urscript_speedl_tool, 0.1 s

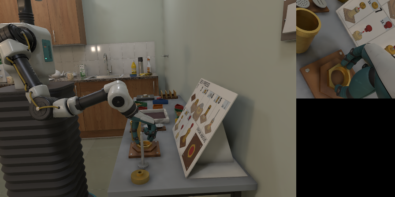R -35 334 765, -1 100 -1, 85 2 52, 42, tips 15 18 124, 24 75 126, 6 76 126, -10 40 67, -22 39 60. Base. Camera 383, -1 21 98, 100 5 0

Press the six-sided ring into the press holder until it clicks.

speedl(in_tool([0.000, 0.000, 0.000, 0.00, 0.00, 0.00]), a=5)
rq_move(88)
set_thumb([0.000, 0.000, 0.000])
set_index([0.000, 0.000, 0.000])
set_middle([0.000, 0.000, 0.000])
set_ring([0.000, 0.000, 0.000])
set_little([0.000, 0.000, 0.000])
set_base([0.000, 0.000, 0.00])
